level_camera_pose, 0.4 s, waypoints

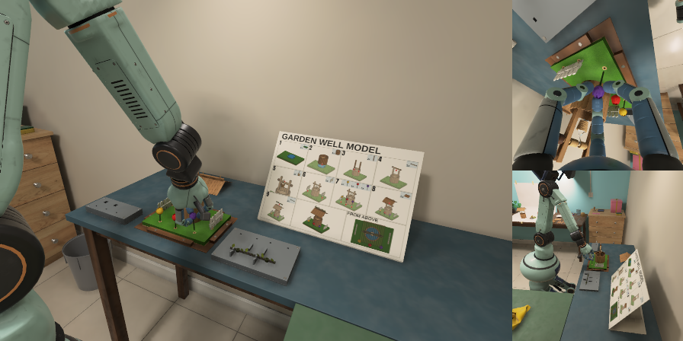R -155 374 586, -3 90 44, -99 3 -12, 18, tips 0 -16 147, 15 9 147, -15 8 147. Base. Camera 454, 2 37 93, 100 -4 0
R461594397497590544401503488018t500500500i500500500m500500500 B500500500

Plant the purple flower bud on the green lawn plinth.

R461594397496590544401501488016t500500499i499499500m501500499
